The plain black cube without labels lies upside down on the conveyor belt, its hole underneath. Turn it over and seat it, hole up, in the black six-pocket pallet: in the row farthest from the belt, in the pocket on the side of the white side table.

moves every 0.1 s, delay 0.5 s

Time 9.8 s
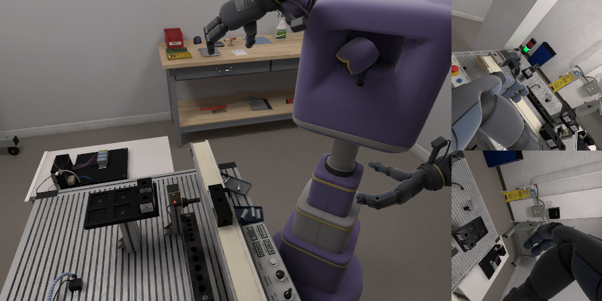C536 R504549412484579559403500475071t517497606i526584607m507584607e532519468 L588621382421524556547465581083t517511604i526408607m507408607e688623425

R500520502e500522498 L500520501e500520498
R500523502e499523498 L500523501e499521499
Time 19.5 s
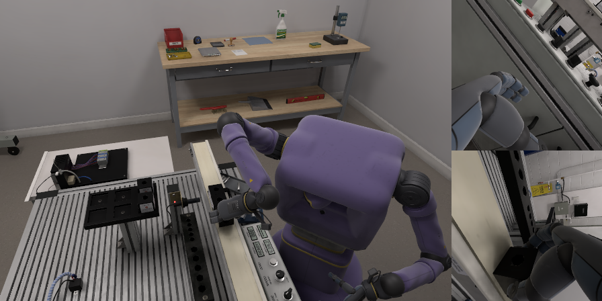C536 R501688414485579559403500475045t517509606i526570607m507570607e506630463 L588744382421524556547465581083t517511604i526408607m507408607e698744413

R501498500
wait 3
R500494501e504498498
R500489500
R499482499
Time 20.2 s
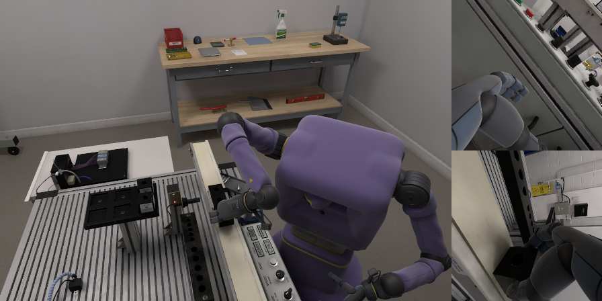C536 R502687414485579559403500475045t517509606i526570607m507570607e506630463 L588744382421524556547465581083t517511604i526408607m507408607e698744413

R497476499498501501500
R490470501495504503500
R481467503492507505500
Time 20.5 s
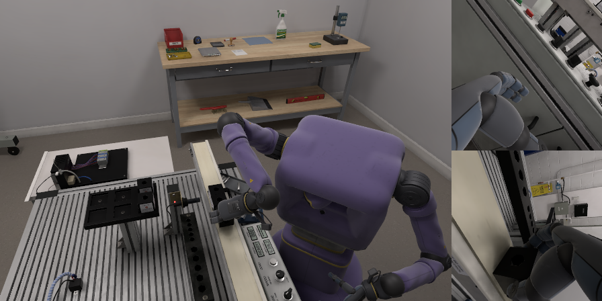C536 R502687414485579559403500475045t517509606i526569607m507570607e507630463 L588744382421524556547465581083t517511604i526408607m507408607e698745413

R470468507488510508500e498491517
R462470510485513509500
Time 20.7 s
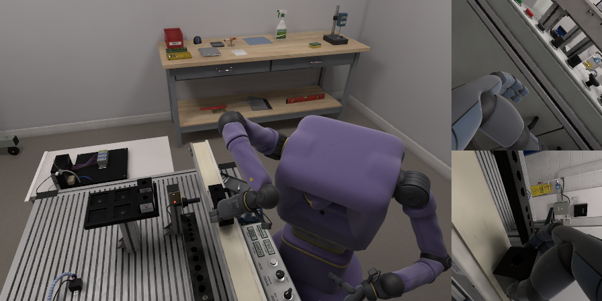C536 R501685413485579559403500475045t517509606i526569607m507570607e507629464 L588744382421524556547465581083t517511604i526408607m507408607e698745413

R456473512483514511500
R453478513482515512500
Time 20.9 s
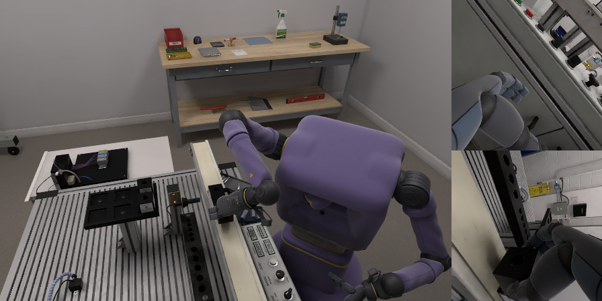C536 R501681413485580558403499476045t517509606i526569607m507570607e508628465 L588744382421524556547465581083t517511604i526408607m507408607e698745413

R452480513481515512500
R453483513480515512500e484509515
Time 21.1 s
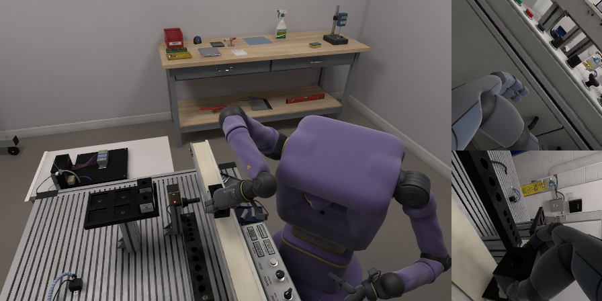C536 R495673413485584553402493483045t517509606i526569607m507569607e507625470 L588744382421524556547465581083t517511604i526408607m507408607e698745413

R453486513480516512500e482513512
R453489513481516511500e481518509
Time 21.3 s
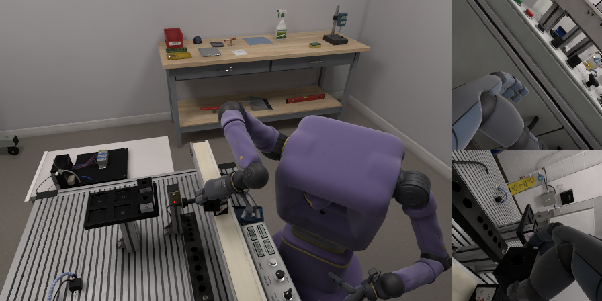C536 R486667415484588544401484494045t517509606i526569607m507569607e505624475 L588744382421524556547465581083t517511604i526408607m507408607e698745413

R453492513481515512500
R454496512481515512500e484518506
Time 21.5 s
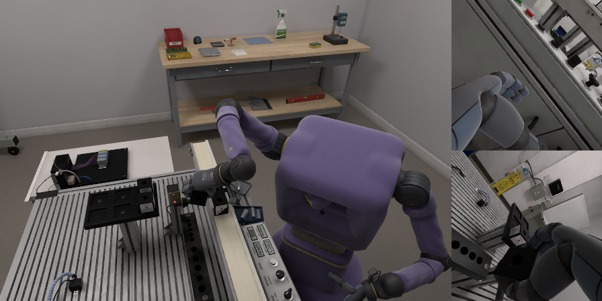C536 R476663417480592533403476508045t517509606i526569607m507569607e502625479 L588744382421524556547465581083t517511604i526408607m507408607e698745413

R454497513481516512500e484520503
R454501513481516512500e487518499
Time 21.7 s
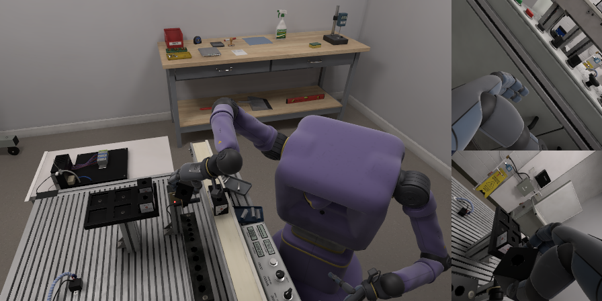C536 R465660419475594522408470523045t517509606i526569607m507569607e498627482 L588744382421524556547465581083t517511604i526408607m507408607e698744413

R454504512481515512500
R455506511481515512500t501532492m500487497
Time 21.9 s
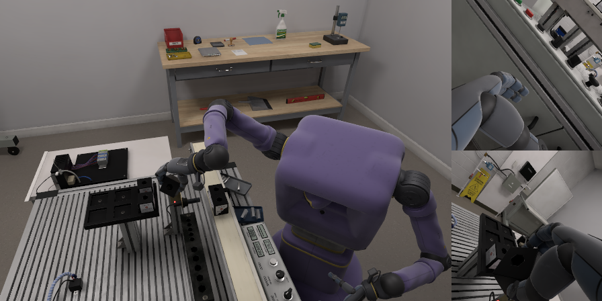C536 R455658422470595512414467539045t517509606i526569607m507569607e494631485 L588744382421524556547465581083t517511604i526408607m507408607e698745413

R454509512481516512500
R454512512481515512500
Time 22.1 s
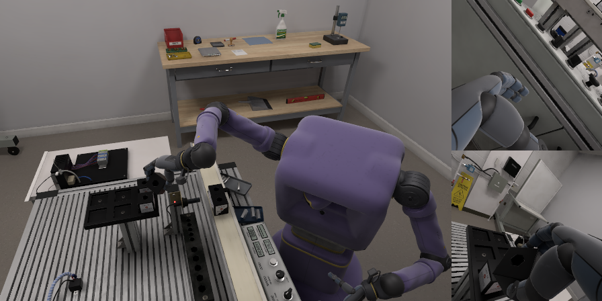C536 R444657424462593502422467553045t517509606i526569607m507569607e491635486 L588744382421524556547465581083t517511604i526408607m507408607e698744413

R456515511481515512500
R457517511482515511500
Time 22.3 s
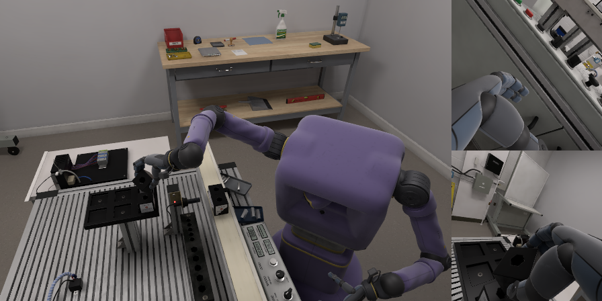C536 R433658426454589494432469567045t517509606i526569607m507569607e489638487 L588744382421524556547465581083t517511604i526408607m507408607e698745413

R464518509484512510500
R471518507487510508500e496526482 Le499500499
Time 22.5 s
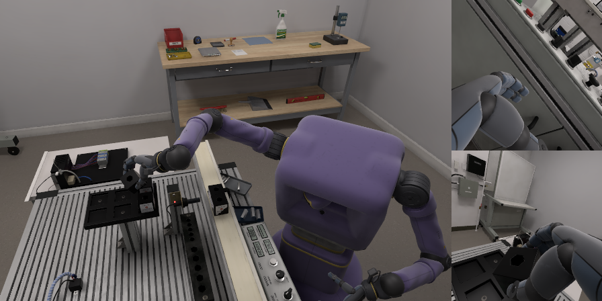C536 R423660428445583488443474578045t517509606i526569607m507569607e487642486 L588744382421524556547465581083t517511604i526408607m507408607e698745413

R481515505491507506500
R490513503495504503500
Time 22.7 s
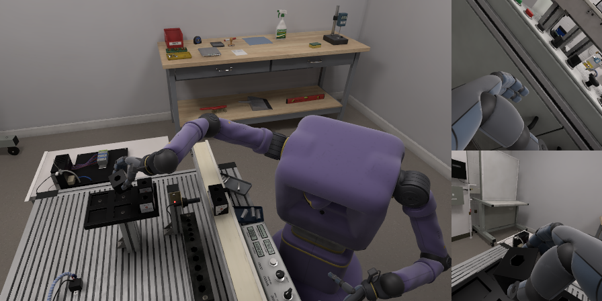C536 R412663431437576483455482587045t516509606i526569607m507569607e485647484 L588744382421524556547465581083t517511604i526408607m507408607e698745413

R497506501
R500503501499500501500
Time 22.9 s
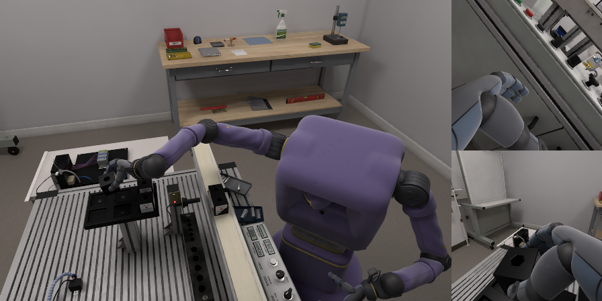C536 R403667433430569482466490594045t516509606i526569607m507569607e484651480 L588744382421524556547465581083t517511604i526408607m507408607e698745413

R502500501
hold
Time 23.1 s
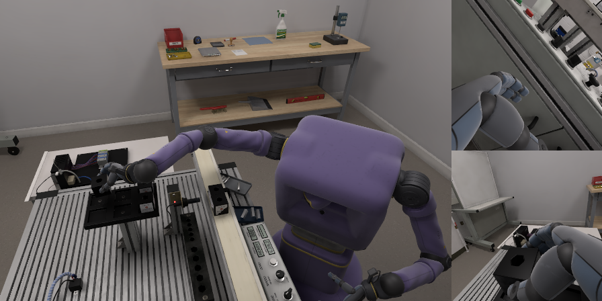C536 R396672434425563481473497596045t516509606i526569607m507569607e483656477 L588744382421524556547465581083t517511604i526408607m507408607e698744413

hold
hold
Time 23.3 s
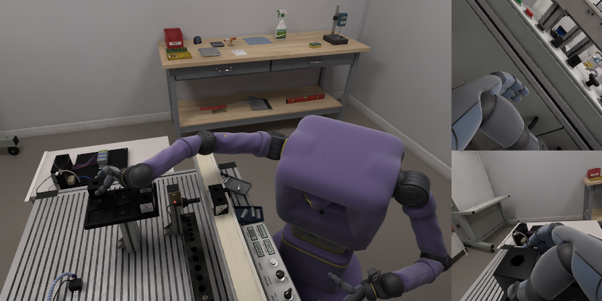C536 R394674434423561481475500597045t516509606i526569607m507569607e483658476 L588744382421524556547465581083t517511604i526408607m507408607e698744413

hold
hold
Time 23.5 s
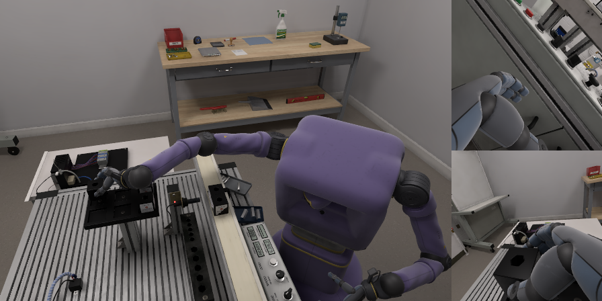C536 R394675434423560480475500597045t516509606i526569607m507569607e483658477 L588744382421524556547465581083t517511604i526408607m507408607e698744413

R503497500
hold
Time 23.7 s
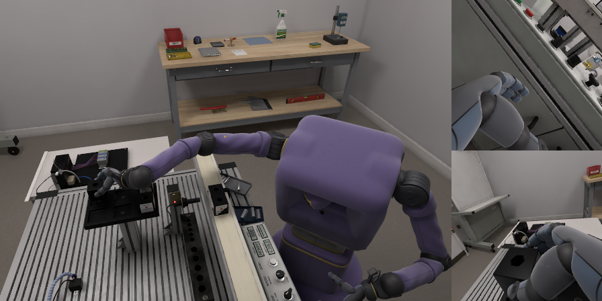C536 R394675434423561480475500597045t516509606i526569607m507569607e483658477 L588744382421524556547465581083t517511604i526408607m507408607e698744413

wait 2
R502500502
R501502502500501500500
R500504502
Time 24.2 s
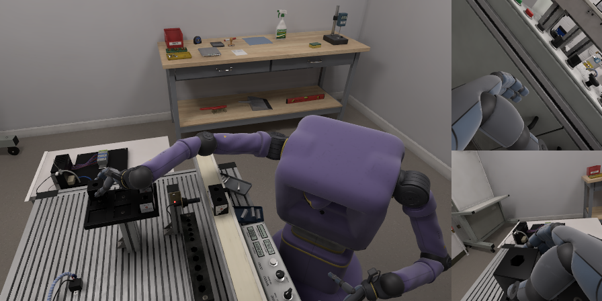C536 R394675434423561480475500597045t516509606i526569607m507569607e483658477 L588744382421524556547465581083t517511604i526408607m507408607e698744413

R499505501500501500500
R499507502
R501507502
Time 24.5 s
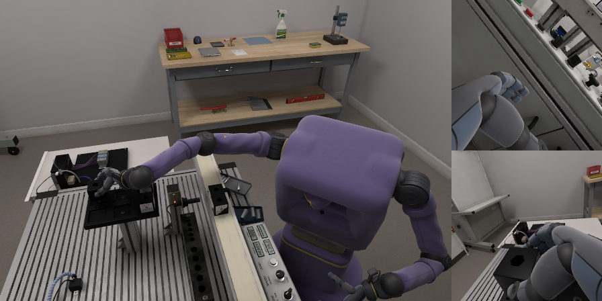C536 R394675434423561480475500597045t516509606i526569607m507569607e483658477 L588744382421524556547465581083t517511604i526408607m507408607e698744413

R501507502
R502506502
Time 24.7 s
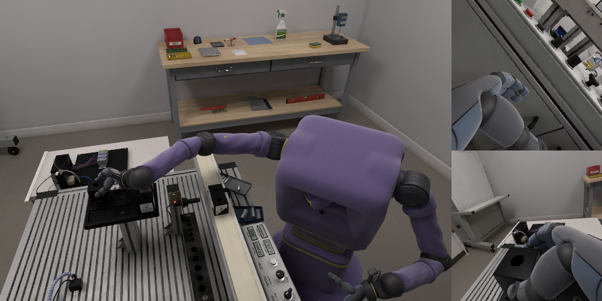C536 R394676434423561481476500597045t516509606i526569607m507569607e483659476 L588744382421524556547465581083t517511604i526408607m507408607e698744413

R502505501
R502502501t503532492
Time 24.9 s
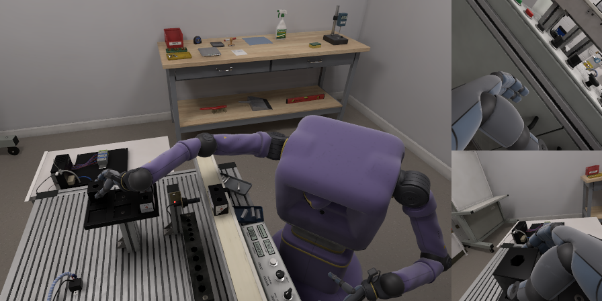C536 R393678434423561482477500597045t516509606i526569607m507569607e483660475 L588744382421524556547465581083t517511604i526408607m507408607e698744413

hold
R502499501
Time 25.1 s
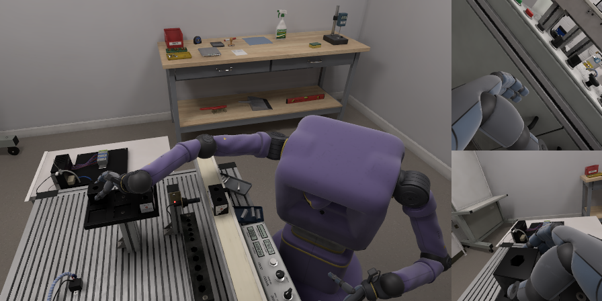C536 R393680435423561482477500597045t516509606i526569607m507569607e482661476 L588744382421524556547465581083t517511604i526408607m507408607e698744413

hold
hold
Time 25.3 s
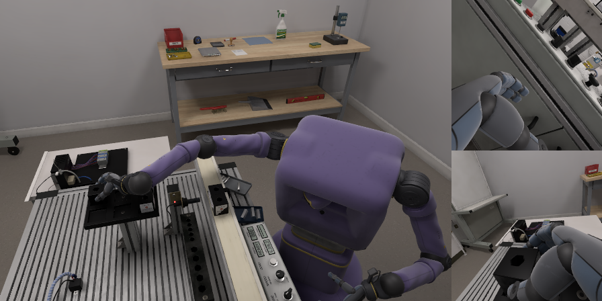C536 R393682435423561481476500597045t516509606i526569607m507569607e482661476 L588744382421524556547465581083t517511604i526408607m507408607e698744413

Rt501524496i500482496m500490498
Rt500508499i500494499m500497499
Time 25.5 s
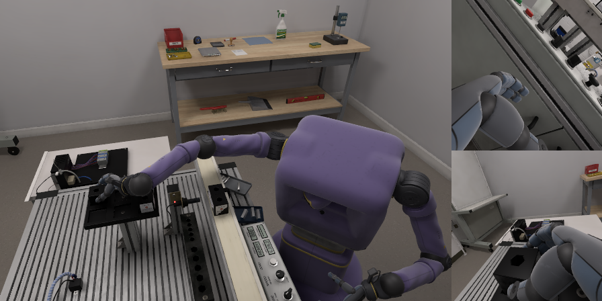C536 R393682435423561481477500597045t517509606i526569607m507569607e482661476 L588744382421524556547465581083t517511604i526408607m507408607e698744413

Rt500499500i500501500m500501500
Rt500497500i500503500m500503500
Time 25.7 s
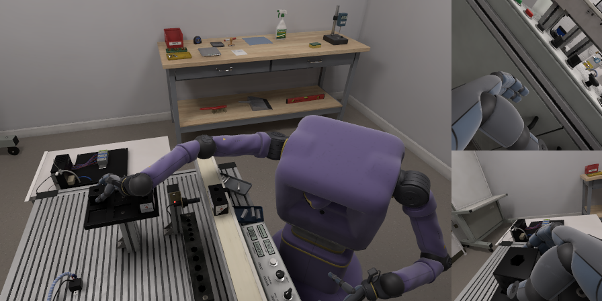C536 R393682435423561481477500597045t517509606i526569607m507569607e482662476 L588744382421524556547465581083t517511604i526408607m507408607e698744413

Rt500496500i500505500m500505500
Rt500492500i500510500m500510500
Rt500494500i500507500m500506500
Rt500498500i500503500
Rt500495500i500506500m500506500
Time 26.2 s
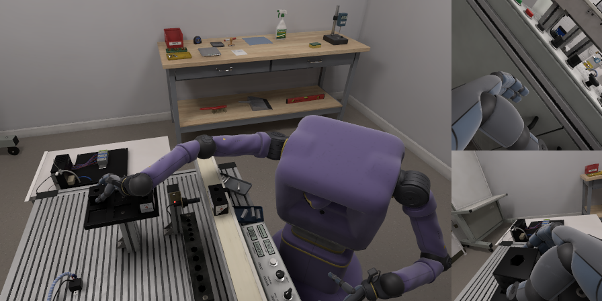C536 R393682435423561481477500597048t517507606i526571607m507571607e482662476 L588744382421524556547465581083t517511604i526408607m507408607e698744413

R503496501t500488499i500513500m500513500
R504493501
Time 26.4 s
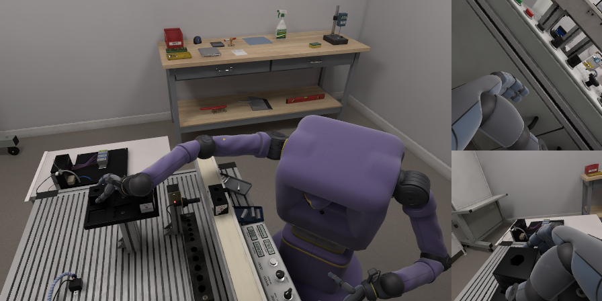C536 R393682435423561481477500597053t517505606i526574607m507574607e482662476 L588744382421524556547465581083t517511604i526408607m507408607e698744413

R506488502
R508484503
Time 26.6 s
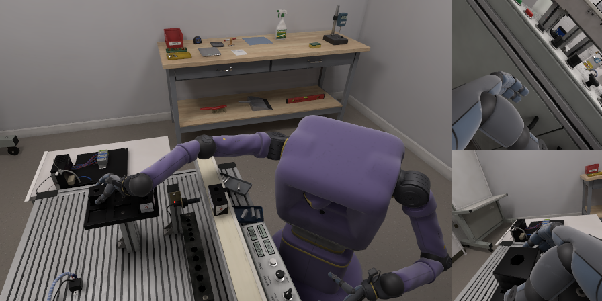C536 R393682435423561481476500597063t517501606i526579607m507579607e482662476 L588744382421524556547465581083t517511604i526408607m507408607e698744413

R511480504t500499500
R513476505
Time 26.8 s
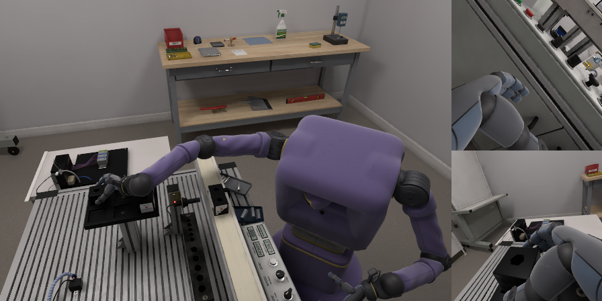C536 R393682435423561482476500597067t517499606i526581607m507581607e482661476 L588744382421524556547465581083t517511604i526408607m507408607e698744413

R514472505e502485505
R516469506
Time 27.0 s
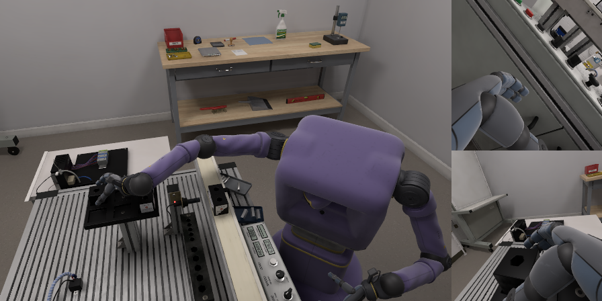C536 R394681434423561481476500597083t517490605i526590607m507590607e482660477 L588744382421524556547465581083t517511604i526408607m507408607e698744413

R519466507
R519466508
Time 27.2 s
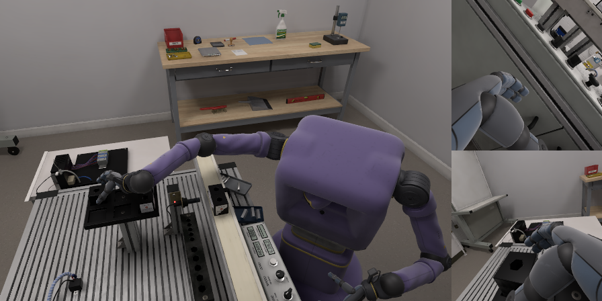C536 R395678435423561481476500597083t517489604i526591607m507591607e482659478 L588744382421524556547465581083t517511604i526408607m507408607e698744413

R518468508
R516473507
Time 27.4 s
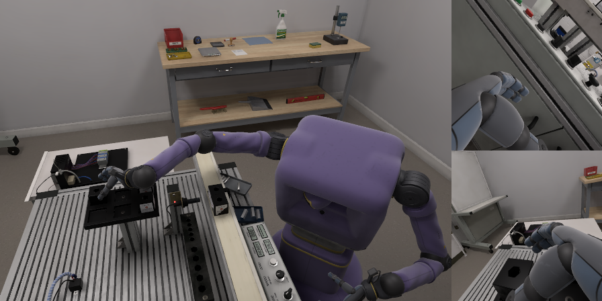C536 R398672436423561481476500597083t517489604i526592607m507592607e482655482 L588744382421524556547465581083t517511604i526408607m507408607e698745413

R511480505
R507487503
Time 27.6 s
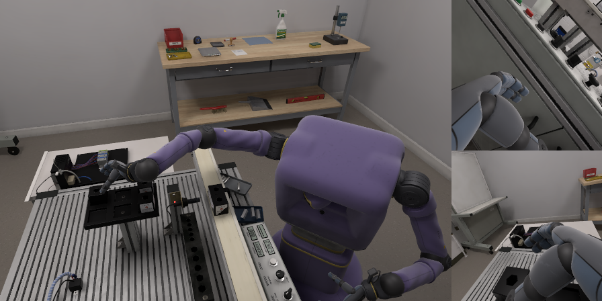C536 R402665437423561481476500597083t517489604i526592607m507592607e483652485 L588744382421524556547465581083t517511604i526408607m507408607e698745413

R504493502
hold
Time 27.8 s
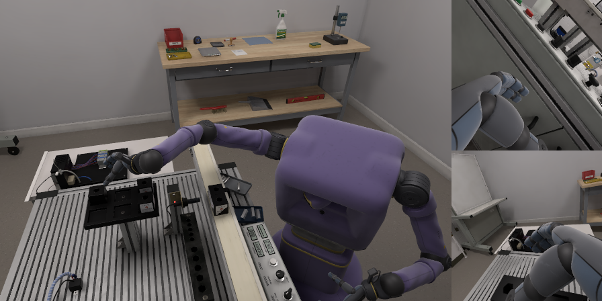C536 R405660438423561481476500597083t517489604i526592607m507592607e483650486 L588744382421524556547465581083t517511604i526408607m507408607e698745413

hold
hold
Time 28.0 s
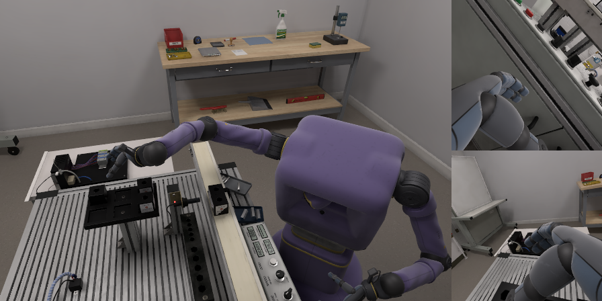C536 R408653440423561481476500597083t517489604i526592607m507592607e484647488 L588744382421524556547465581083t517511604i526408607m507408607e698745413

hold
hold
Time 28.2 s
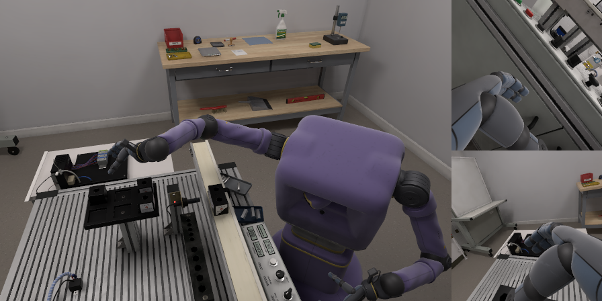C536 R409651440423561481476500597083t517489604i526592607m507592607e484647488 L588744382421524556547465581083t517511604i526408607m507408607e698745413

R501499501
hold
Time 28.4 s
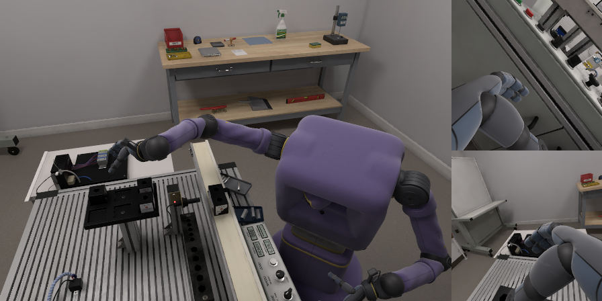C536 R410651440423561481476500597083t517489604i526592607m507592607e484647489 L588744382421524556547465581083t517511604i526408607m507408607e698745413

hold
hold
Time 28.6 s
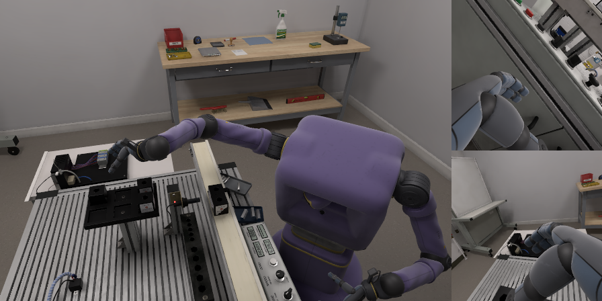C536 R409651440423561481476500597083t517489604i526592607m507592607e484647489 L588744382421524556547465581083t517511604i526408607m507408607e698745413

hold
hold
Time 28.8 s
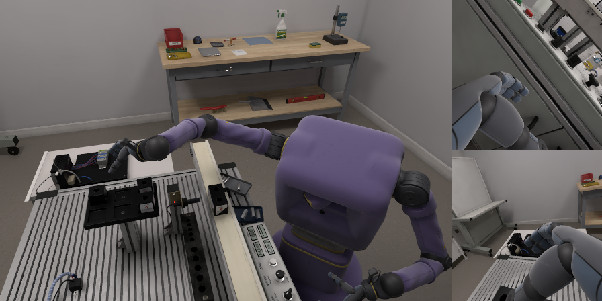C536 R409651440423561481476500597083t517489604i526592607m507592607e484647489 L588744382421524556547465581083t517511604i526408607m507408607e698745413

hold
hold
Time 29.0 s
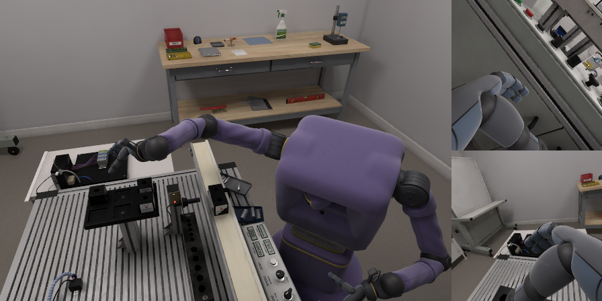C536 R409651440423561481476500597083t517489604i526592607m507592607e484647489 L588744382421524556547465581083t517511604i526408607m507408607e698745413

done
